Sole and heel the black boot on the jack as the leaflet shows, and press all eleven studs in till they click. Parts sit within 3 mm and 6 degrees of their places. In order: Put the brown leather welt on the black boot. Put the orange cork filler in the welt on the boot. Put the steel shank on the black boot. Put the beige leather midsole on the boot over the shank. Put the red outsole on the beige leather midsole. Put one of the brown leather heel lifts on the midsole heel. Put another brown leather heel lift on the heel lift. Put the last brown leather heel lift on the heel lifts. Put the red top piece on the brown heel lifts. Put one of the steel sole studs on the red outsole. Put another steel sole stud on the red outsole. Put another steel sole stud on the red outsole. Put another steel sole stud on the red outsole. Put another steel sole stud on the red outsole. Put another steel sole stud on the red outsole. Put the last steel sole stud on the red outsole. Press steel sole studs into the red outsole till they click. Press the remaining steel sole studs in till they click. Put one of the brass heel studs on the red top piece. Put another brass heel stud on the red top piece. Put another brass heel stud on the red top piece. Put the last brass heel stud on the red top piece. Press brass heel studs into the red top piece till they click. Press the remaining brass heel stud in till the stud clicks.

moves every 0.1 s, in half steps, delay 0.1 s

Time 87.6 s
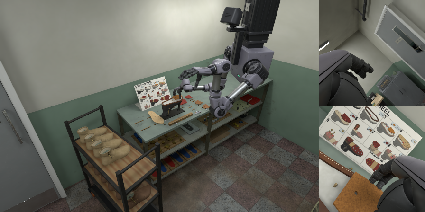C533 R537760698499600500442500581073t515503625i525592626m505591625r488542556l472539551e634715669 L537627507439575476577564506096t515512623i526395624m505394625r484394622l460398603e591686521

R499512498
R500512500
R500512500
R500510500
hold
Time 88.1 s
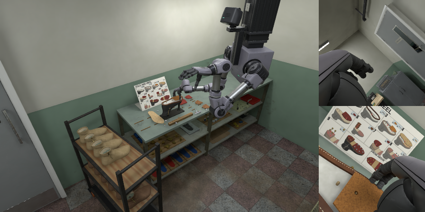C533 R537763698499600500442500581073t515503625i525592626m505591625r488543555l472540551e634715668 L537627507439575476577564506096t515512623i526395624m505394625r484394622l460398603e591686521

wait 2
Rt501510500i500495500m500495500
Rt501500500i500499500m500499500
Rt500499500i500501500m500501500
hold
Rt500499500i500501500m500501500
Ri500501500m500501500
Rt500495500i500505500m500505500r500500501
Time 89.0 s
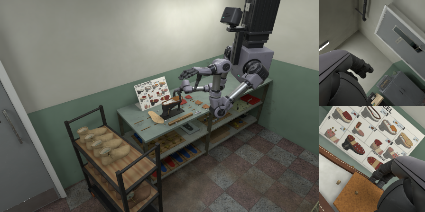C533 R537764698499600500441500581078t515501624i525594625m505593625r488543555l472540551e634715668 L537627507439575476577564506096t515512623i526395624m505394625r484394622l460398603e591686521

Rt500494500i501506500m500507500r500498505l500499504
Rm500505500r500497506l501497505
Ri500501500r500497507l501498506
Ri500499500r500499506l500499505
hold
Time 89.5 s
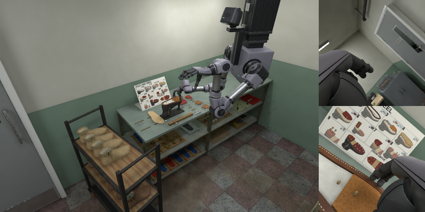C533 R537764698499600500442500581090t515495624i525599625m505599625r489540563l473538557e634715668 L537627507439575476577564506096t515512623i526395624m505394625r484394622l460398603e591686521

R500496500l500500502
R500490500l500500501
R500482500r500500501
R500472500
R500468500
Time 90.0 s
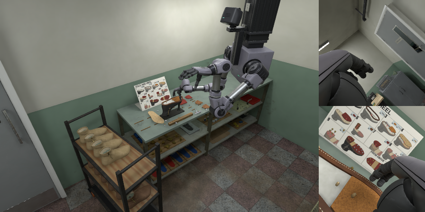C533 R537761698499600500441500581089t515495624i525599625m505599625r489540566l473538559e634715668 L537627507439575476577564506096t515512623i526395624m505394625r484394622l460398603e591686521

R498470501
R500480500
hold
hold
hold
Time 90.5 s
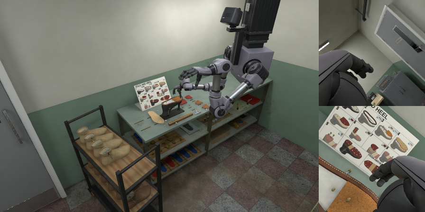C533 R537756698499600500442500581089t515495624i525599625m505599625r489540566l473538559e634715669 L537627507439575476577564506096t515512623i526395624m505394625r484394622l460398603e591686520

hold
R506498498500488500500t500504500i500496500m500496500
R514498495500476500500t500507500i499493500m500493500
R524496495500462500500t500510500i499490500m500490500
R528496491498452501500t500511500i499490500m500489500
R533494490500442503500t500511500i499489500m500489500
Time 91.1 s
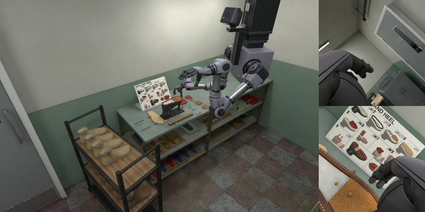C533 R540755697499600500430500571076t515501624i525592625m505592625r489540566l473538559e639715672 L537627506439575476577564506096t515512623i526395624m505394625r484394622l460398603e591686520

R534494489500436503500t500511500i499489500m500489500
R537492489500432500500t500511500i499489500m500489500
R537494489500432500500t500510500i499489500m500489500
R538498487498430501500t500508500i500495500m500495500
R539504488497430500500t500502500i500496500m500495500
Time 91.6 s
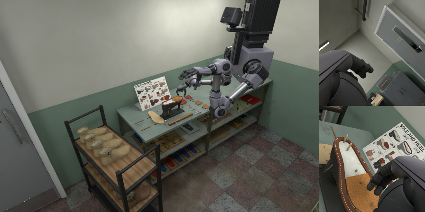C533 R548754694499600500403499523042t515518625i523575625m505575625r489540566l473538559e655710688 L537627507439575476577564506096t515512623i526395624m505394625r484394622l460398603e591686520

R539508488497432500500t500503500i500498500m500498500
R539512488498432501500t500504499i500496499m500497499r500500499
R539518488498432501500t500501500i500499500m500499500r500501500
R536522488499432498500t500501500r500501500
R537524489499432498500r500500501
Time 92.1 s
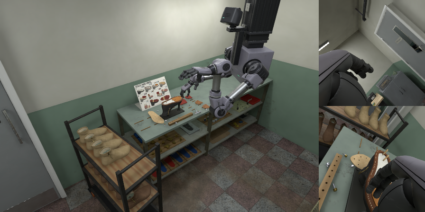C533 R558756691498600499407498463031t515524624i523570625m505570625r489540566l473538559e661697707 L537627507439575476577564506096t515512623i526395624m505394625r484394622l460398603e591686520

R536526488497432500500
R539530488497430500500r500499500
R536534488500432500500
R537538489500432500500
R539544488499432498500
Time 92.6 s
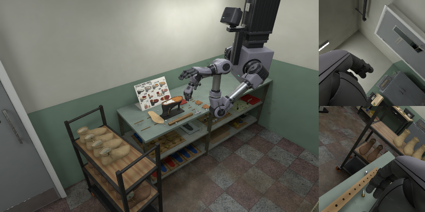C533 R568763687499600499444499417032t515523624i523571625m505570625r489540566l473538559e657693713 L537627507439575476577564506096t515512623i526395624m505394625r484394622l460398603e591686521

R536548488499432498500
R536552485499432498500
R538556487500430500500
R536558488502432499500
R536560488502432499500
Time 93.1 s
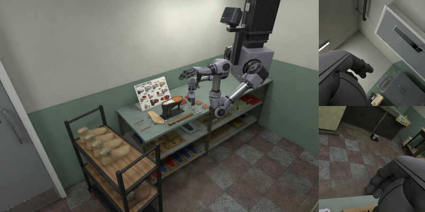C533 R578776684499600498502498400032t515523624i523571625m505570625r489540566l473538559e650702702 L537627507439575476576564506096t515512623i526395624m505394625r484394622l460398603e591686521

R533556487502438499500
R530550490502446499500
R526540491502456499500
R518528494502468499500
R512516496502480499500
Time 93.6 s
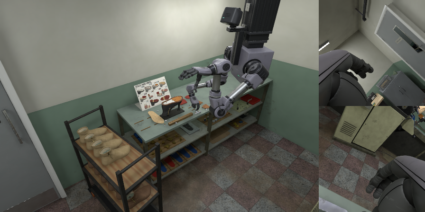C533 R586789681499600498550499414032t515523624i523571625m505570625r489540566l473538559e642710687 L537627507439575476576564506096t515512623i526395624m505394625r484394622l460398603e591686521

R506508498502490499500
hold
hold
hold
R510510513499500498500
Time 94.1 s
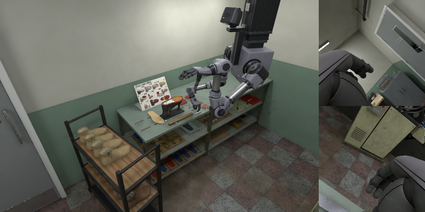C533 R587792681500600499558499419032t515523624i523571625m505570625r489540566l473538559e641712684 L537627507439575476577564506096t515512623i526395624m505394625r484394622l460398603e591686521

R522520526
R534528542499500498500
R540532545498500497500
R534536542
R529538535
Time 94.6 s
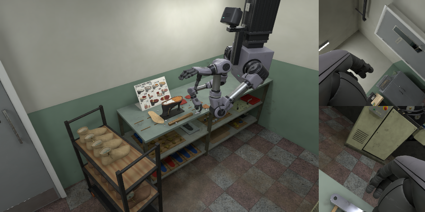C533 R595799690502600497558496419032t515523624i523571625m505570625r489540566l473538559e641710688 L537627507439575476577564506096t515512623i526395624m505394625r484394622l460398603e591686520

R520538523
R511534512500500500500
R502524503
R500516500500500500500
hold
